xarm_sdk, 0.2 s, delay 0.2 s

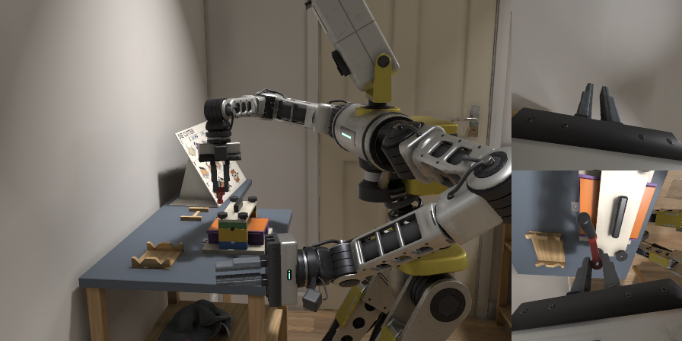R 405 -184 176, 0 13 -99, -100 -6 -1, 19. L 429 369 169, 100 0 0, 0 0 100, 13. Base. Camera 457 1155 511, -11 -97 -21, -99 11 -2
right.set_servo_cartesian([405.3, -184.4, 175.9, -179.5, 7.5, -86.7])
right.set_gripper_position(145)
left.set_servo_cartesian([428.8, 368.8, 169.0, 90.0, 0.0, 90.2])
left.set_gripper_position(101)
base.move(0.0, 0.0, 0.0)

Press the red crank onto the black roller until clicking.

right.set_servo_cartesian([363.4, -273.4, 182.2, -180.1, 29.5, -95.4])
right.set_gripper_position(0)
left.set_servo_cartesian([428.7, 368.8, 169.0, 90.0, 0.0, 90.2])
base.move(-0.1, -0.1, 0.0)
